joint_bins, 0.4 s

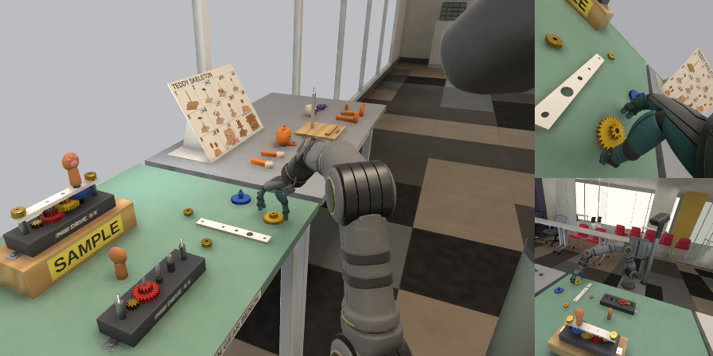R joints 46 14 -13 95 38 47 -63, 380 -361 28, 1 -2 -100, 96 -29 2, 67, tips 13 -1 104, 20 79 106, 5 79 105. Torso joints 315. Base. Camera 39 429 548, 37 -82 -44, -91 -41 0

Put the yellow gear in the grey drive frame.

141 131 143 127 121 126 132 211 128 128 128 128 128 128 128 128 128 128 128 128 128
